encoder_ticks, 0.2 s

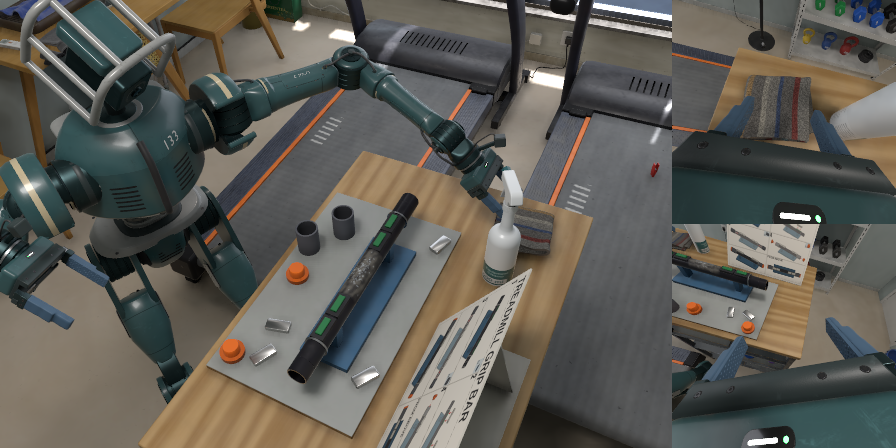R joints 35 65 13 142 -90 85 3, 367 -231 296, 70 46 -55, 68 -66 32, 110. L joints 104 83 -117 79 -114 33 36, 542 643 89, 70 31 -65, 41 -91 0, 80. Torso joints 355. Base. Camera 1138 -219 1082, -58 38 -72, 60 80 -7
2444,2792,2191,3665,1025,3020,2083,110,3234,2992,719,2948,757,2423,2463,80,355,0,0,2048

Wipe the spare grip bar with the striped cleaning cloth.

2441,2790,2194,3666,1025,3020,2082,110,3159,2895,675,2811,832,2311,2451,80,356,0,0,2048
